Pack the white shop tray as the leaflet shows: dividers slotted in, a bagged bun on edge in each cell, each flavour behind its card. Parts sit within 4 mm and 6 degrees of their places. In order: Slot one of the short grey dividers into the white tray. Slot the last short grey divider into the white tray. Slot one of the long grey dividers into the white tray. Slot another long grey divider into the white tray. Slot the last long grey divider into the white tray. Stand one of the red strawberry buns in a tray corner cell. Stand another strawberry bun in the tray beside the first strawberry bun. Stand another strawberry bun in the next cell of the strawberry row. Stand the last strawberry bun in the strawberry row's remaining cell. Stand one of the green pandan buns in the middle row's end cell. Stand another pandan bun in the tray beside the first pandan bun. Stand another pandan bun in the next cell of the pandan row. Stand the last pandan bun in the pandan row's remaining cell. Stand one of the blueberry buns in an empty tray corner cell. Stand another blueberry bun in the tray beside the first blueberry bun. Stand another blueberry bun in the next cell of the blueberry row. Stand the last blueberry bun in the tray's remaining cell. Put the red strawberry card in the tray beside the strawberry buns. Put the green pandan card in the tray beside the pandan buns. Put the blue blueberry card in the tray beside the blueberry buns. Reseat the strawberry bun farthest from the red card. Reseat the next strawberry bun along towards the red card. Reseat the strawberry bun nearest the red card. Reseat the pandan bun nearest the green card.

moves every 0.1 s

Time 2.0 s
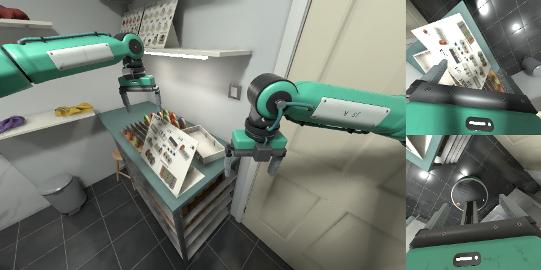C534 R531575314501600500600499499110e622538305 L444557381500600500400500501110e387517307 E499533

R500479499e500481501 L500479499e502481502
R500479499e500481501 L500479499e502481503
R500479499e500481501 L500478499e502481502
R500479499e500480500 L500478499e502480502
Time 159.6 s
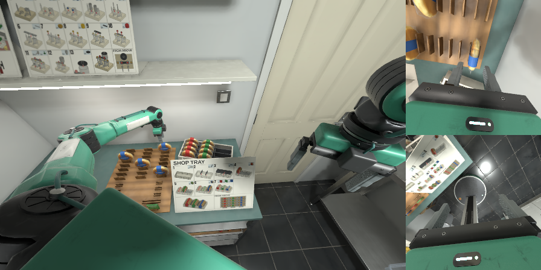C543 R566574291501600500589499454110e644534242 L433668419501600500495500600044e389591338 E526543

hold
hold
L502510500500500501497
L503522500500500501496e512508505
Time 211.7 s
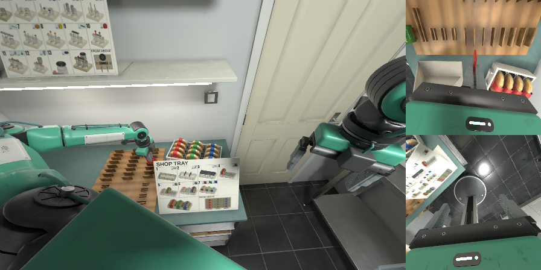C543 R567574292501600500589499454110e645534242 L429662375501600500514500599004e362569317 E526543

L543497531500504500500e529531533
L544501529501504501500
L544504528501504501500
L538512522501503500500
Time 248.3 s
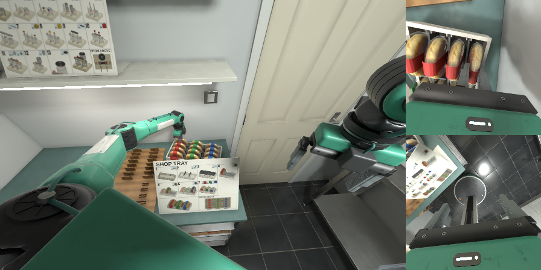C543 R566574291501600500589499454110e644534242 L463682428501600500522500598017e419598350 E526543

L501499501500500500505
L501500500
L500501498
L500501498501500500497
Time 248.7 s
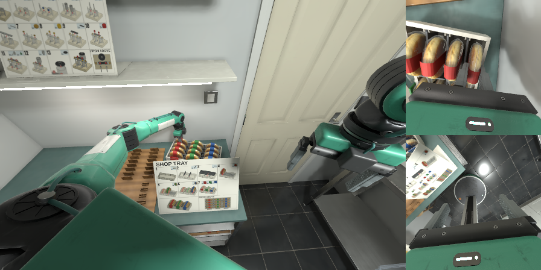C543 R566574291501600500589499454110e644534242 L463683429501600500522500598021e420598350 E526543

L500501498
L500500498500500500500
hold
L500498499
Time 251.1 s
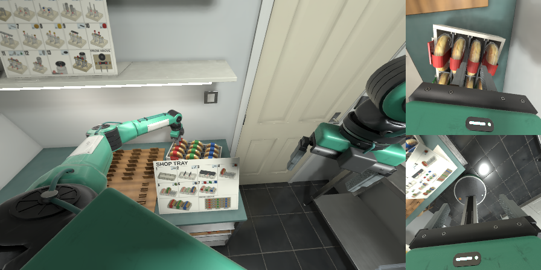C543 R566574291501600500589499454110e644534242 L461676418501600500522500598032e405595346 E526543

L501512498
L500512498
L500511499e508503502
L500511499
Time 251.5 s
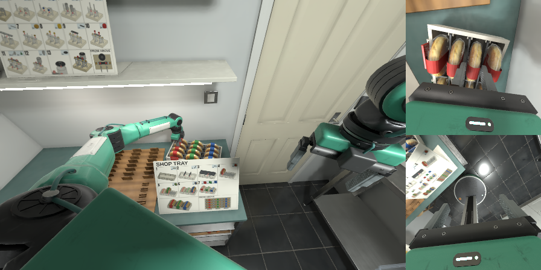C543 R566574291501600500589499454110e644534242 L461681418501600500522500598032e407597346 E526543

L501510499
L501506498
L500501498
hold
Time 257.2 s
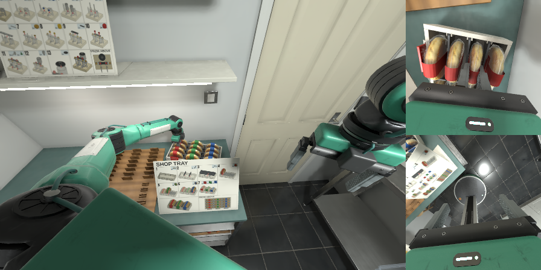C543 R566574291501600500589499454110e644534242 L461684418501600500522499598017e408598346 E526543

hold
L500497499
L500495499
L500495499
L500496500
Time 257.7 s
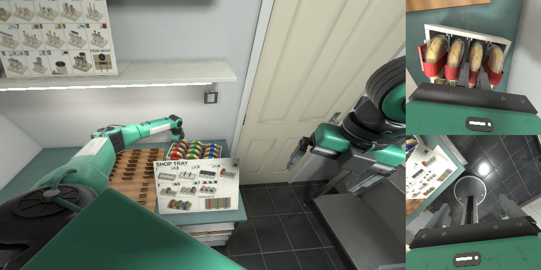C543 R566574291501600500589499454110e644534242 L461683418501600500522499598017e407598346 E526543

L500497500
L500498501
L500499500500500500504
L500501499
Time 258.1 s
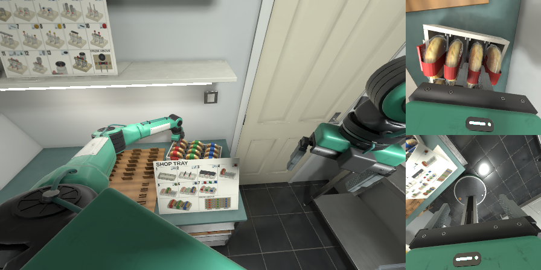C543 R566574291501600500589499454110e644534242 L461683419501600500522499598022e408598346 E526543

L500502499
L500501499
L500500498
hold
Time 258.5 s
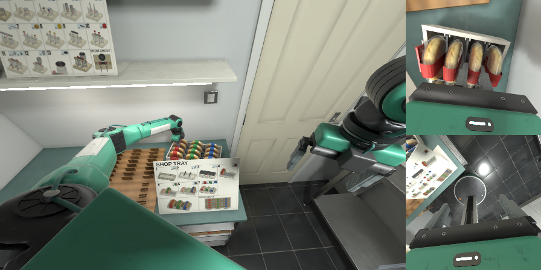C543 R566574291501600500589499454110e644534242 L461684419501600500522499598022e408598346 E526543

hold
hold
L501498499500500500510
hold
hold
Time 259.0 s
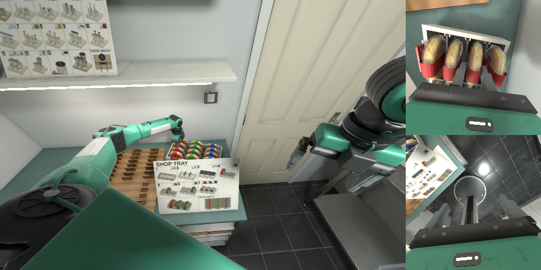C543 R566574291501600500589499454110e644534242 L461684419501600500522500598032e409598346 E526543

hold
L500494499
L500484499
L500475498
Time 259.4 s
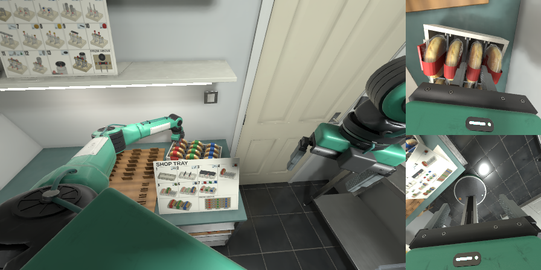C543 R566574291501600500589499454110e644534242 L461681419501600500522500598032e407597346 E526543

L499473498
L499477492
L498485481
L497494474
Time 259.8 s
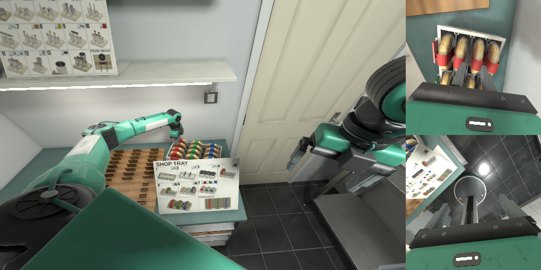C543 R566574291501600500589499454110e644534242 L460672415501600500522499598032e401593345 E526543

L496499475
L498500482
L500500491
hold
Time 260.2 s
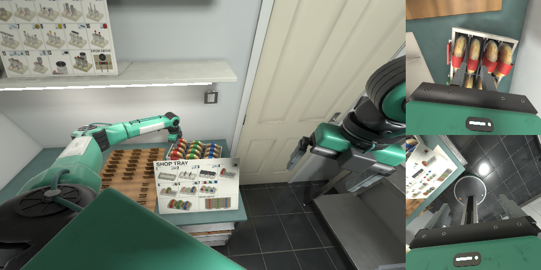C543 R566574291501600500589499454110e644534242 L459672409501600501522499598032e396592343 E526543

hold
hold
L500504499500500501500
L500511499e508503504
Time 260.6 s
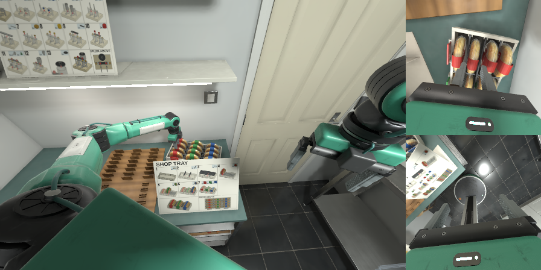C543 R566574291501600500589499454110e644534242 L459673408501600500522500598032e396593342 E526543

L500514499
L500512499
L500511499
L500511498
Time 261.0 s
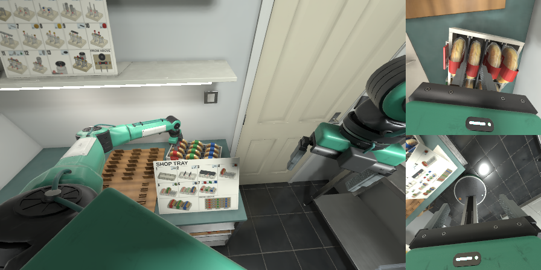C543 R566574291501600500589499454110e644534242 L459679409500600500522500598032e398594343 E526543

L500511498
L500510499500500500500
L501505499
hold
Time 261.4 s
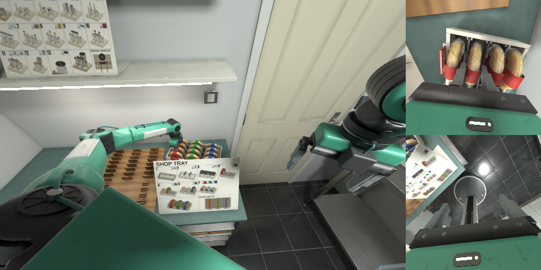C543 R566574291501600500589499454110e644534242 L459684409500600500522500598032e400597343 E526543

hold
L499499499500500500493
L499499498
hold
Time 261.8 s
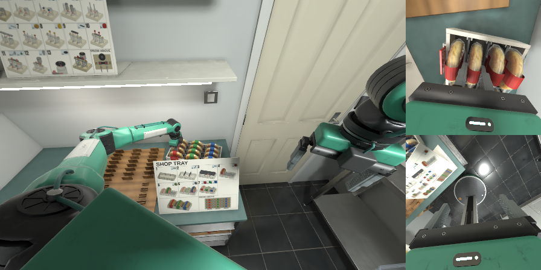C543 R566574291501600500589499454110e644534242 L459684408500600500522500598025e399597343 E526543

hold
L500498499500500500490
hold
L500498498
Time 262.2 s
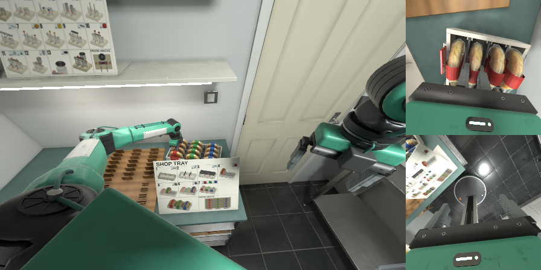C543 R566574291501600500589499454110e644534242 L459684408500600500522500598017e399597343 E526543

L500497498
L500495498
L500495500
L500496501
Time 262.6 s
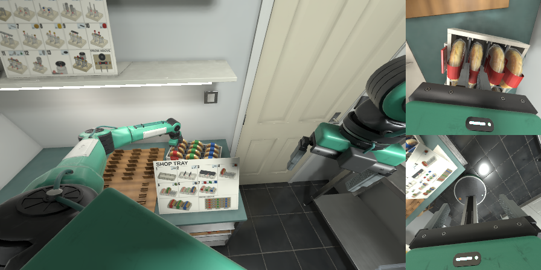C543 R566574291501600500589499454110e644534242 L459683408500600500522500598017e399596343 E526543

L500498501
L500499501500500500505
L500500501
L500501500
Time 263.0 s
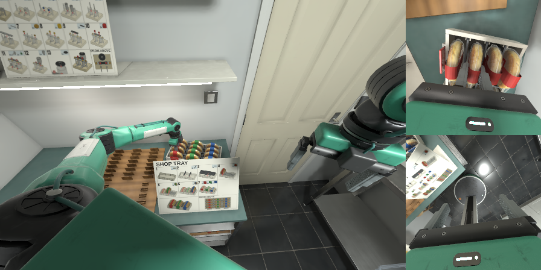C543 R566574291501600500589499454110e644534242 L459683409500600499522501598022e400596343 E526543

L501501498
L501501498
hold
hold
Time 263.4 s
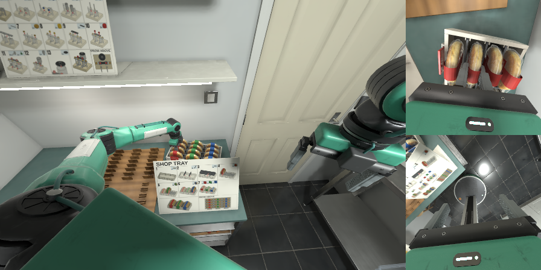C543 R566574291501600500589499454110e644534242 L459684409500600499522500598022e400597343 E526543

hold
L500499499501500500510
hold
hold
hold
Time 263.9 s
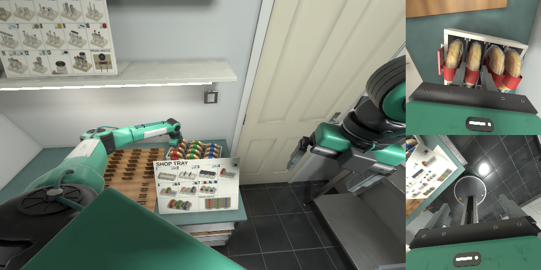C543 R566574291501600500589499454110e644534242 L459684410500600500522500598032e400597343 E526543

L500497498
L500488498
L500479499
L500473499
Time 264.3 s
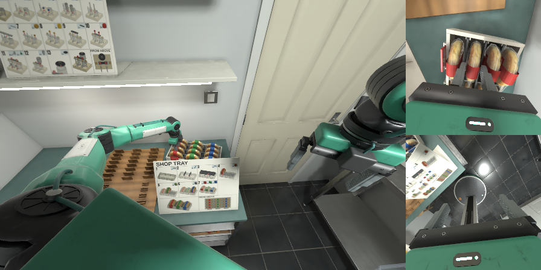C543 R566574291501600500589499454110e644534242 L458679409500600500522500598032e398595343 E526543

L500474496
L498482486
L497490477
L497496475
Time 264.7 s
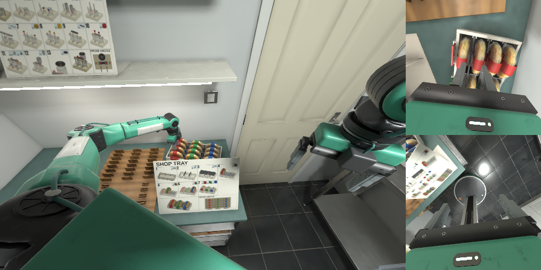C543 R566574291501600500589499454110e644534242 L458672404500600500522499598032e392591341 E526543

L497500478
L498500487
hold
hold
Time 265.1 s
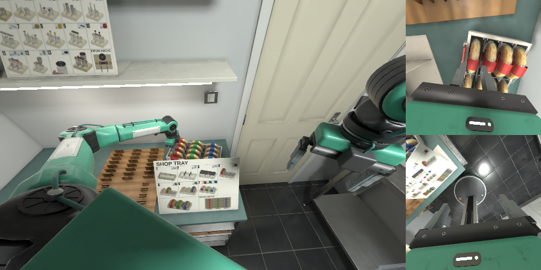C543 R566574291501600500589499454110e644534242 L457672399500600500522500598032e389590339 E526543

hold
L500505498e504500503
L500510497
L501511498
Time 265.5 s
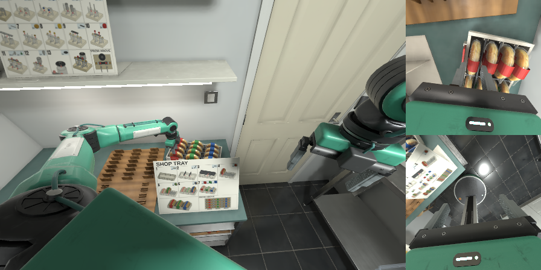C543 R566574291501600500589499454110e644534242 L457675399500600500522500598032e389590339 E526543

L501510498
L500510499
L500510499
L501509498
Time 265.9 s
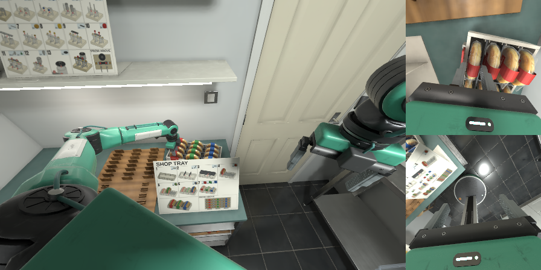C543 R566574291501600500589499454110e644534242 L457679399501600500522500598032e391593339 E526543

L500508498
L500504499
hold
hold
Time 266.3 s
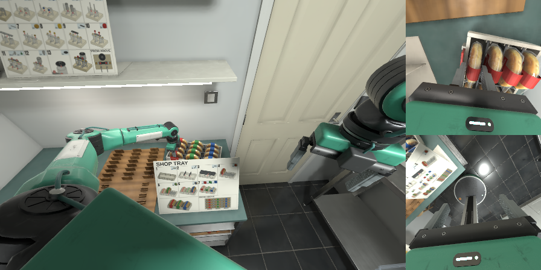C543 R566574291501600500589499454110e644534242 L457682399500600500522500598032e392594339 E526543

L500499498500500500493
hold
hold
L501498499
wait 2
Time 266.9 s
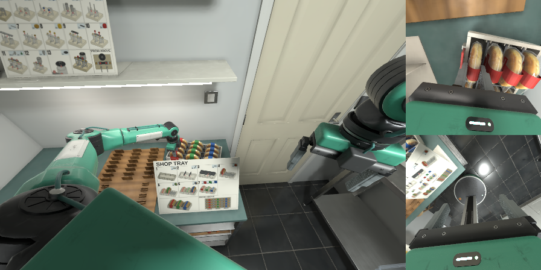C543 R566574291501600500589499454110e644534242 L457682399500600500522500598025e392594339 E526543

L500499499
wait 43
L500499498500500500490
hold
L500498499
hold
hold
hold
